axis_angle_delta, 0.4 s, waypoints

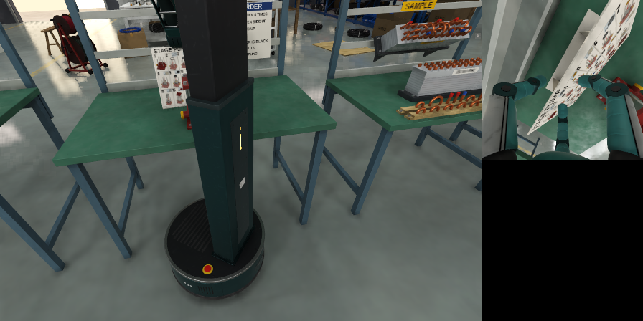R 336 -467 1077, 11 -13 -98, -64 75 -18, 60, tips 0 -39 152, 33 19 153, -33 19 152. Base. Camera -502 612 1328, 37 -69 -62, -89 -45 -3

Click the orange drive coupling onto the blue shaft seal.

position: -0.2 0.1 -4.2; rotation: 1.00 0.01 0.02 0.1; gripper: 6.0; thumb: 0.0 0.0 0.0; index: 0.0 0.0 0.0; middle: 0.0 0.1 0.0
base: 0.0 0.0 0.0
